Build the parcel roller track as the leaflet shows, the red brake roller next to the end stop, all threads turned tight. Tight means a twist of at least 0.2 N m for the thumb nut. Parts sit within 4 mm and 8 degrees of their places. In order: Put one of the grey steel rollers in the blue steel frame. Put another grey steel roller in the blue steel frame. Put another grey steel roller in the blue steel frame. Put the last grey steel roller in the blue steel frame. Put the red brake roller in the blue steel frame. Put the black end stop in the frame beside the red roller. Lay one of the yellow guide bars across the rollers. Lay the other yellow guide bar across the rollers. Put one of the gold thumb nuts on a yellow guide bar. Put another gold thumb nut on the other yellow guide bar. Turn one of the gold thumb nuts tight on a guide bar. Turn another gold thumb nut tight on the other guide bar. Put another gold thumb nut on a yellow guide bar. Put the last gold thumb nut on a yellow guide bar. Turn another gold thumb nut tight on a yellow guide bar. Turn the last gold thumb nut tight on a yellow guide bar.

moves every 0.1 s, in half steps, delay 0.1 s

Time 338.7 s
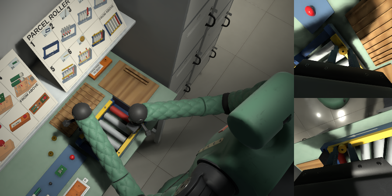C565 R504919400500600501452501412031e620892438 L441918399500600500472500596031e518900306

R503496500499388499500 L503496500499388501500
R503498500499408499500 L501498499499408501500
R501498499499432499500 L501498499499432501500
R501496499500462500500 L501496499500464503500
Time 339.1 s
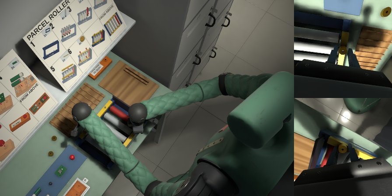C565 R504919400500600500516500401031e616884452 L441918399500600499419500558031e530901318

L500496497500486503500
L498496496500498500500
hold
hold
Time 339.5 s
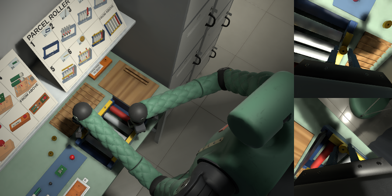C565 R504919400500600500533500406031e615881455 L441918399499600499410500544031e534900322

R500498497500512500483 L501498499500512500483
R500498497500528500500 L501498499500528500500
R501498496500562500500 L500498497500562500500e445502450
R500498497500594500500 L500498497500594500500
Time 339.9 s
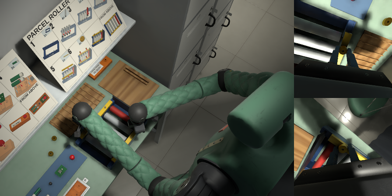C565 R504919400500600500519500402025e617885450 L441918399499600499417500556023e529901317

R500498497500610500500 L500498497500612500500
R500498497500614503500 L500498497500614500500e400488420
R500498497500616503500 L500498497500616500500
R500498497499616501500 L500498497499616501500
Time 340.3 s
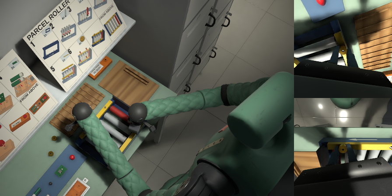C565 R504919400500600501446500416024e622895430 L441918399499600500479500598023e511899300

R500498497499618501500 L500498500499618501500
R500498497499618501500e502536370 L500498500497618500500
R500498497500616503500 L500498500497616500500
R500498497500612503500 L500498500499612501500
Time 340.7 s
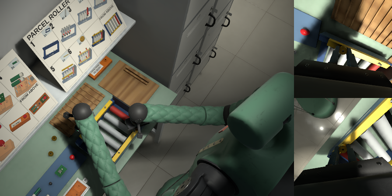C565 R504919400500600501401500483023e624903404 L441918399499600500558500581023e491892287

R500498497500592503500e487514386 L500498500499592501500
R500498497497568503510 L500498500499568501510
R500498497497528503508 L500498500499528501508
R500498497499490501500 L501498501499490501500
